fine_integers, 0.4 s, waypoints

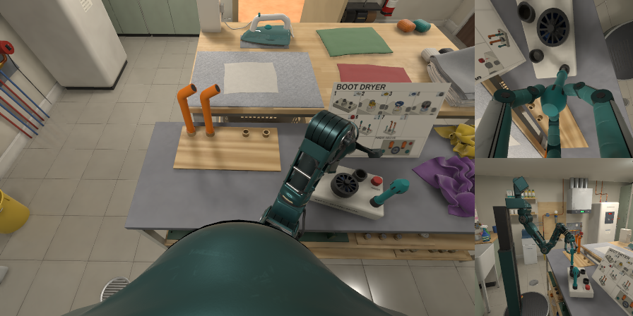R 449 -250 1029, 20 -9 -98, -51 84 -18, 34, tips 0 -24 151, 23 13 152, -22 13 152. Base. Camera 100 1 1554, 55 0 -84, 1 -100 0
44927,-25018,102944,-8173,28513,-2091,3427,0,-2444,15135,2258,1304,15168,-2234,1290,15192,0,0,0

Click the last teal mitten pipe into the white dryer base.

44922,-24956,101265,-8179,28514,-2097,1927,0,-1110,14592,258,304,14268,-134,290,14192,0,0,-1
